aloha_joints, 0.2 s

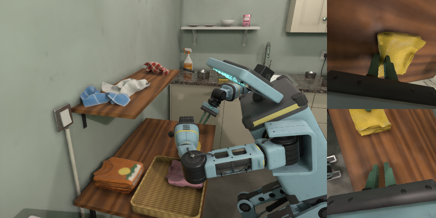R joints 89 88 -56 140 87 -51 -34, 420 -262 878, 42 48 -77, 91 -17 39, 14. L joints 110 22 -80 104 83 -77 81, 474 -21 817, 1 -36 -93, 1 -93 36, 13. Torso joints 308. Base. Camera 321 1062 1491, 24 -90 -37, -97 -26 -1
[1.926, 0.385, -1.393, 1.818, 1.443, -1.343, 1.412, 0.12, 1.561, 1.543, -0.984, 2.443, 1.527, -0.886, -0.602, 0.13, 0.308, 0.000, 0.000, 0.000]

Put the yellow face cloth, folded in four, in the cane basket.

[1.931, 0.380, -1.390, 1.813, 1.447, -1.349, 1.414, 0.09, 1.561, 1.543, -0.984, 2.442, 1.527, -0.886, -0.603, 0.13, 0.308, 0.000, 0.000, 0.000]
